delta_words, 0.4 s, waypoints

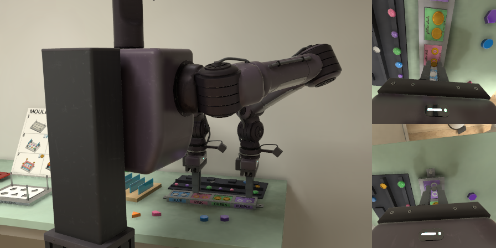R 202 450 1206, 0 100 0, -27 0 -96, 16. L 30 449 1255, 0 100 0, -28 -1 -96, 16. Base. Camera 497, 0 18 98, 100 1 0

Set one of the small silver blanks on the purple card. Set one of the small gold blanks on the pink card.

R left 1 down 3 tipaway 0 close 4 L down 4 tipaway 0 close 2 B500500500
